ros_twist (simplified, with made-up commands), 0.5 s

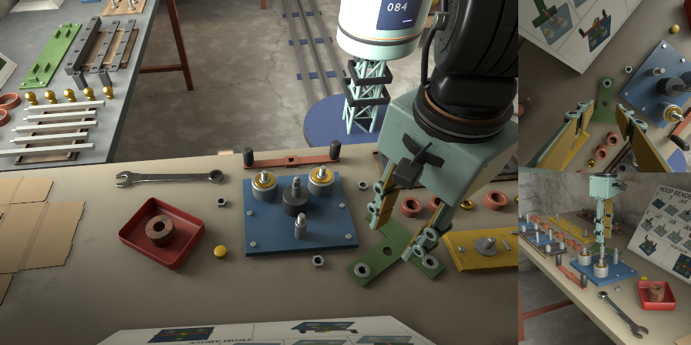R 903 -255 75, 0 0 -100, -86 -51 0, 55. Camera 1179 -469 562, -65 0 -76, 6 100 -5

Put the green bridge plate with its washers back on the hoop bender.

twist: {linear: {x: 0.000, y: 0.000, z: -0.064}, angular: {x: 0.00, y: 0.00, z: 0.00}}
gripper: {position: 0.055}
